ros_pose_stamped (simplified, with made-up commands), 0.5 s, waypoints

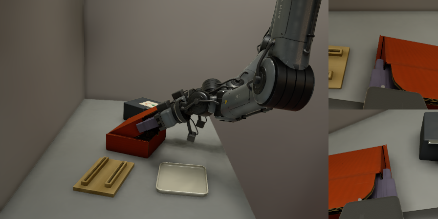R 423 -68 99, 87 0 -50, 0 -100 0, 2. L 424 86 99, 87 -1 -49, -1 -100 0, 2. Base. Camera 71 1015 475, 28 -91 -30, -95 -31 6
right_pose: {position: {x: 0.4226, y: -0.0683, z: 0.0987}, orientation: {x: 0.865, y: -0.001, z: 0.502, w: 0.002}}
right_gripper: {position: 0.0019}
left_pose: {position: {x: 0.4236, y: 0.0860, z: 0.0991}, orientation: {x: 0.864, y: -0.004, z: 0.503, w: 0.002}}
left_gripper: {position: 0.0019}
base: {forward: 0.0000, left: 0.0000, turn_left: 0.000}

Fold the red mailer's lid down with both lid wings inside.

right_pose: {position: {x: 0.4172, y: -0.0686, z: 0.0833}, orientation: {x: 0.829, y: -0.001, z: 0.560, w: 0.000}}
right_gripper: {position: 0.0002}
left_pose: {position: {x: 0.4180, y: 0.0866, z: 0.0831}, orientation: {x: 0.828, y: 0.000, z: 0.560, w: 0.002}}
left_gripper: {position: 0.0000}
base: {forward: 0.0001, left: -0.0001, turn_left: 0.000}
